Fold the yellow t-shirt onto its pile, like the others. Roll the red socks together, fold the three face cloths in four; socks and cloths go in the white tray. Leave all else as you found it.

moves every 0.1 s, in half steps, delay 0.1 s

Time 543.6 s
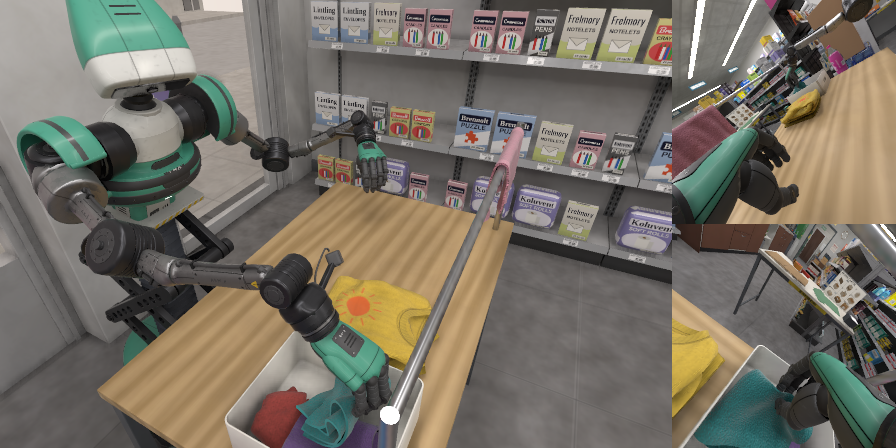C533 R509642344503600498588496453005t513538623i521558625m504560625r488554622l472556609e409604388 L523638508506591458489542590032t515477625i521429625m504429625r487428622l472427610e448639571

R508516491495500492500
R509516494495500492500
R506518494495500492500t503508498
R505520496497500493500
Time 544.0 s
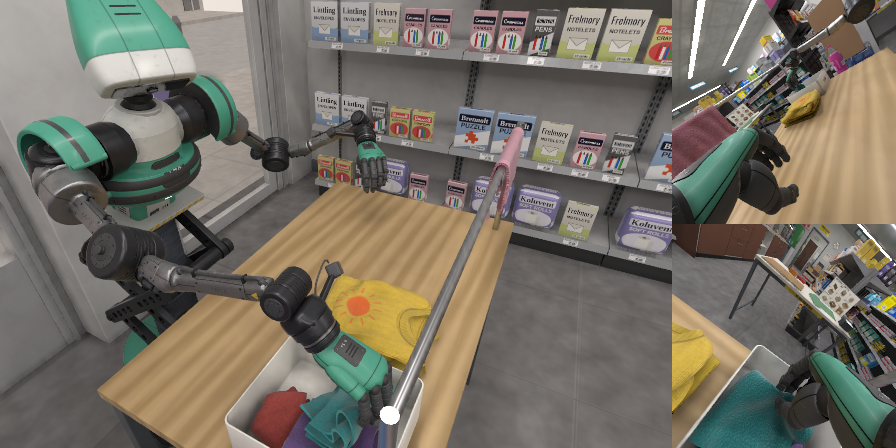C533 R511646343508600495588490453005t513538623i521558625m504560625r488554622l472556609e408606389 L523638508506591458489542590032t515477625i521429625m504429625r487428622l472427610e448639571

R503518495497500493500
R503516495497500493500i500494498
R504512498l500499500
R503508499498500496500
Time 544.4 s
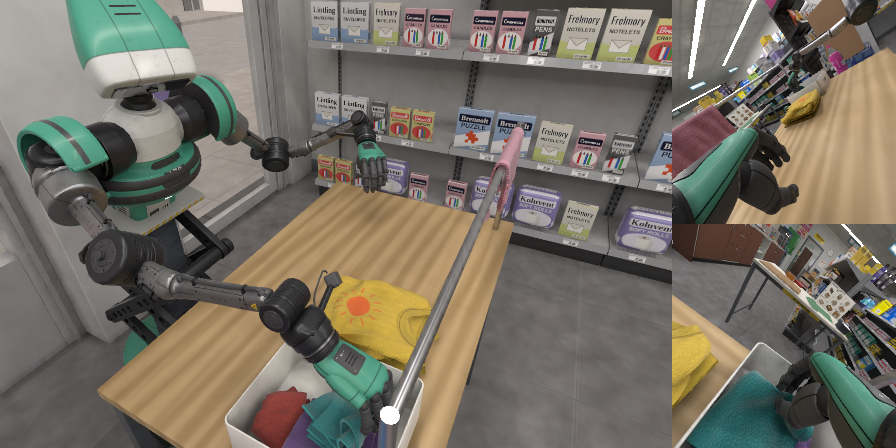C533 R512650342513599493587486454005t514539623i521558625m504560625r488554622l472556609e407609389 L523638508506591458489542590032t515477625i521429625m504429625r487428622l472427610e448639571

hold
hold
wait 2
R497502501
R497504501
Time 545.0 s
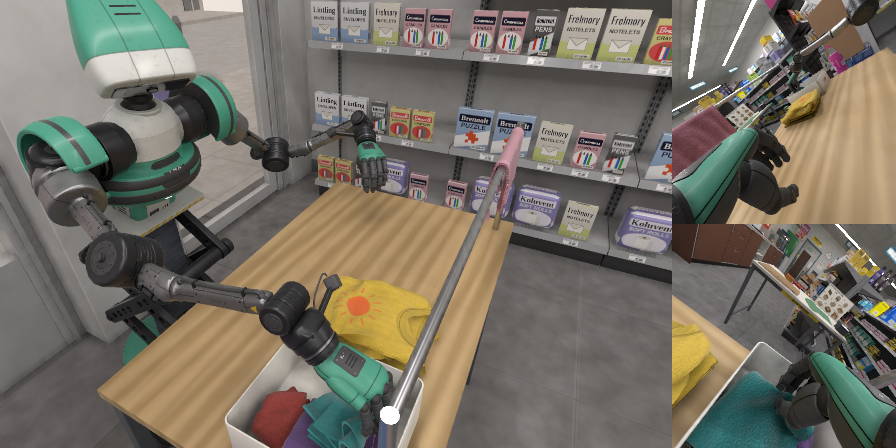C533 R513650342514599492587484454005t514539623i521558625m504560625r488554622l472555609e407610389 L523638508506591458489542590032t515477625i521429625m504429625r487428622l472427610e448639571

R497508501t502505499i499496499m500497499r500501500l500502500
R496508502499500497500t502499500i500500499m500500499r500505500l500506500
R495508504t501494501i500503500m500502500r500508500
R493506503l500507500
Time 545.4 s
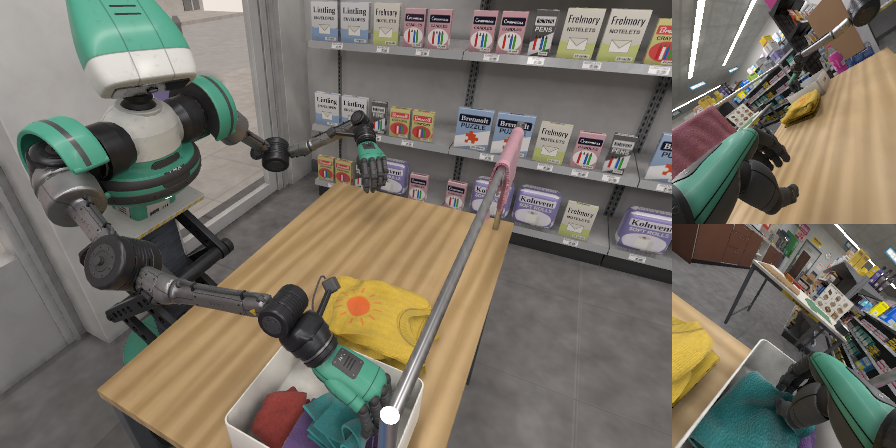C533 R512652342515599492587483454007t514537624i521559625m504560625r488557622l473558609e406612388 L523638508506591458489542590032t515477625i521429625m504429625r487428622l472427610e448639571

R494506501t501491501i500506500m500504500r500506500l500507500
R494504501t501495500i500503500m500502499l500505500
R496500502t500495500i500504500m500504500r500505500l500505500
R495500504t500498500m500502500r500503500
